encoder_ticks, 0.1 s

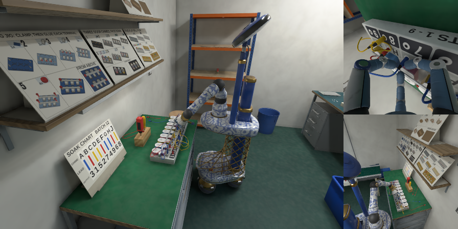R joints -88 48 -36 95 -17 65 5, 390 291 70, 39 -60 -69, 55 76 -35, 20, tips 0 -19 132, 15 9 132, -16 9 132. Torso joints 473. Base. Camera 79 1663 837, 24 -87 -43, -96 -27 0
1048,2598,1635,3131,1858,2783,2104,20,0,-19,132,15,9,132,-16,9,132,473,0,0,2048

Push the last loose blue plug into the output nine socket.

1045,2594,1635,3126,1857,2793,2103,21,0,-18,133,15,9,132,-16,9,132,474,0,0,2048
